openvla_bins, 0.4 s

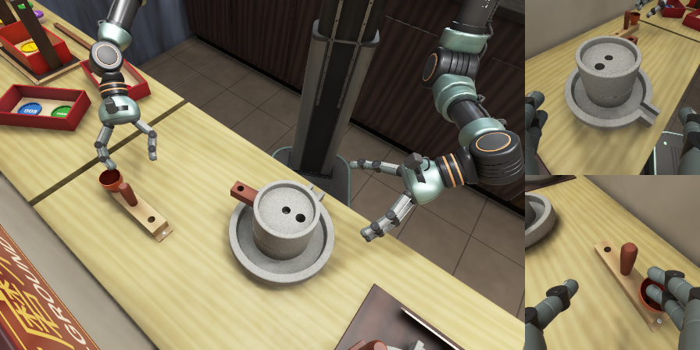R -315 -38 740, 21 97 11, -94 23 -24, 78, tips 0 -48 145, 12 47 146, -12 47 147. L 200 45 625, -83 32 46, 2 -81 59, 126, tips 0 83 141, 12 -82 142, -12 -82 142. Base. Camera 1491, 4 -58 -81

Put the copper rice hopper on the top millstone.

88 132 136 118 148 141 158 128 128 128 128 128 128 128 128 128 128 128 128 128 128 128 255 128 128 128 128 128 128 128 128 128 128 128 128
